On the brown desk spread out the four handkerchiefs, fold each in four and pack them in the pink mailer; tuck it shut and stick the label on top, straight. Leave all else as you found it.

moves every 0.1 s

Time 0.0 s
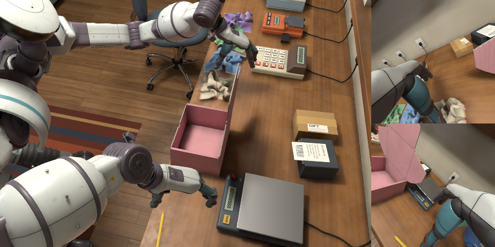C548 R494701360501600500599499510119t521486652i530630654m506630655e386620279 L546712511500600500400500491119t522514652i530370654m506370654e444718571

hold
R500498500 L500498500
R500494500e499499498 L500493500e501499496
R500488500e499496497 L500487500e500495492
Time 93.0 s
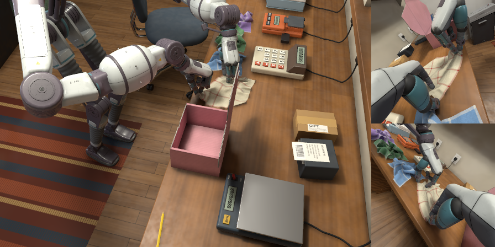C548 R512735503501600500598499518000t521549654i525567656m509556578e392675432 L543743532501600499477501597015t522467653i523417656m508446593e489707658

Lt500496500i501508500
Lt500496500i501508499
Lt500495500i501509499
L500502501t500495500i501508499
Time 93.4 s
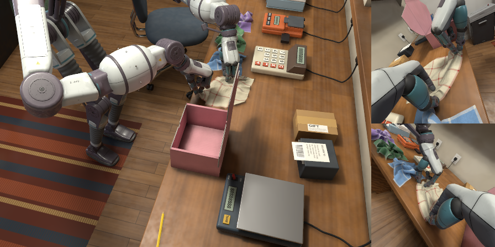C548 R512735503501600500598499518000t521549654i525567656m509556578e392675432 L543743532501600499477501597006t522462654i524425655m508446593e489707658

Lt500495500i501506500
R500500500 Lt499495500i500505500
L500502500t499494500i500505500
Lt500494500i501506500
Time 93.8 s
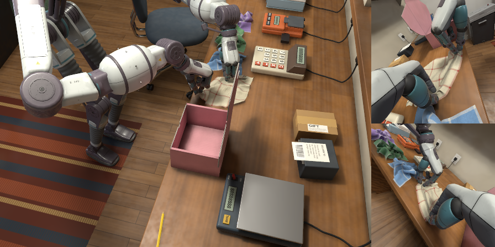C548 R512735503501600500598499518000t521549654i525567656m509556578e392675432 L543743532501600499477501597000t521456654i524430656m508446593e489707658

Lt500494499i501507499
Lt500494499i501508498
Lt500495499
Lt500499499i500503499
L500503501t501494498i501507498m500500499
Lt501490497i502512496m500501496
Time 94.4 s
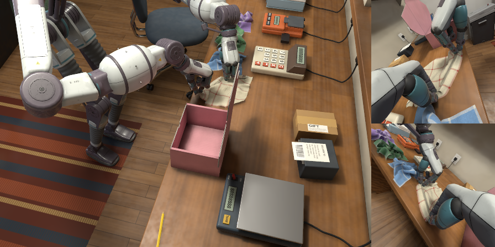C548 R512735503501600500598499518000t521549654i525567656m509556578e392675432 L543743532501600499477501597000t521453653i525433656m508446592e489707658

L500502501t501487496i502515495
Lm500500496
Lm500500496
Lm500500496
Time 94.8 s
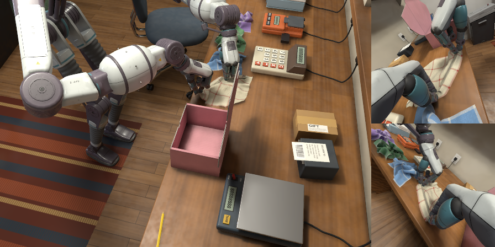C548 R512735503501600500598499518000t521549654i525567656m509556578e392675432 L543743532501600499477501597000t521453653i525434655m508446587e489707658

L500503500m500500496
Lm500500496
L500502501m500500496
Lm500500496
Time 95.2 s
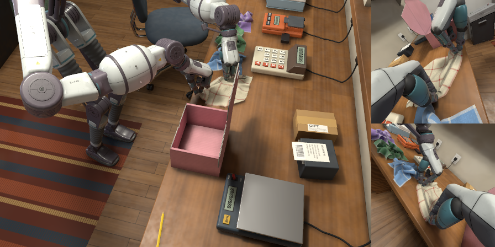C548 R512735503501600500598499518000t521549654i525567656m509556578e392675432 L543743532501600499477501597000t521453653i525434655m509446581e489707658

Lm500499497
hold
Lm500498499
hold
Re502496498 L500501500
L500498500
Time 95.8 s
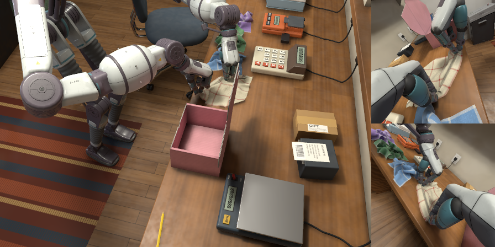C548 R512735503501600500598499518000t521549654i525567656m509556578e392674431 L543743532501600499477501597000t521453653i525434655m509444579e489707658

R500498500 L500493500
R500496500 L500487500
R500494500 L500482500
R500493500 L500480501500501500500
